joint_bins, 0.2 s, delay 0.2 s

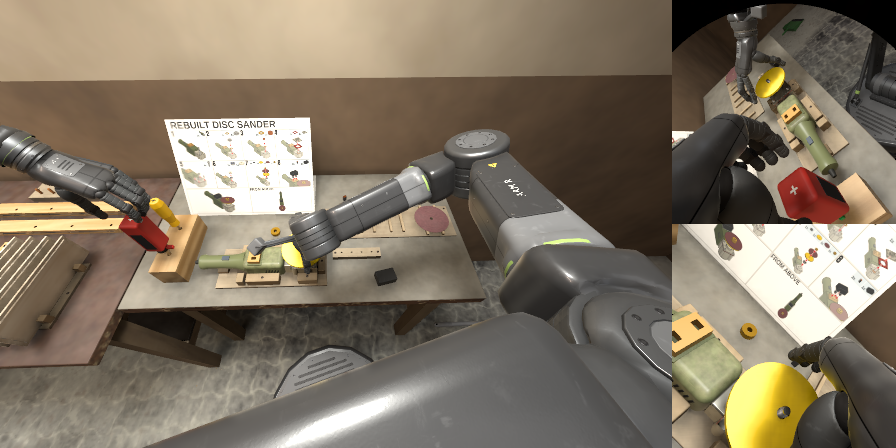R joints 78 27 -104 120 33 -83 105, 391 -30 111, -1 6 -100, 100 -1 -1, 96, tips 15 -23 117, 21 114 120, 4 116 120, -13 117 116, -28 113 96. L joints 72 44 -52 62 104 -108 -89, 494 319 251, 0 0 -100, 35 94 0, 62, tips 15 -8 124, 21 -85 125, 4 -86 125, -12 -86 122, -28 -88 109. Torso joints 359. Base. Head -17 53. Camera 66 -20 641, 56 -18 -81, -30 -95 0

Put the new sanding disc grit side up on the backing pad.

140 147 125 140 134 143 114 255 130 130 129 127 127 129 128 126 129 128 126 129 128 127 129 128 128 128 129 128 128 129 166 128 128 128 128 128 128 128 128 128 128 128 128 128 128 128 127 128 128 128 128 128
